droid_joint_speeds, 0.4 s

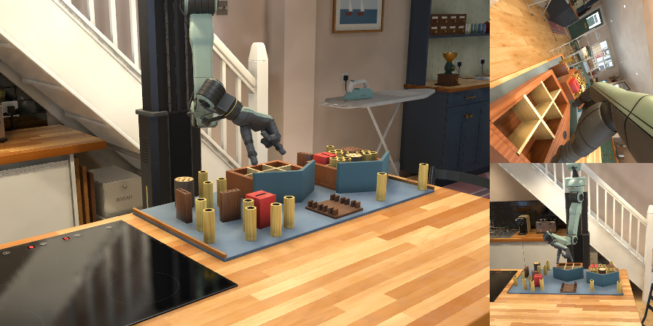R joints 37 10 107 55 -109 -111, 524 -120 1072, 50 7 -86, 4 99 10, 73, tips 20 -5 150, 24 121 150, 7 53 98, -13 48 80. Torso joints 831. Base. Camera 1713 -1405 1494, -69 68 -25, 71 71 0

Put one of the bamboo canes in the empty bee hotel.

[-0.01, 0.00, 0.00, 0.00, 0.01, 0.01, 0.29, -0.001, 0.004, 0.000, -0.005, -0.003, 0.000, 0.002, 0.000, -0.010, 0.000, 0.000, 0.000, 0.000, 0.000, 0.000, 0.000]
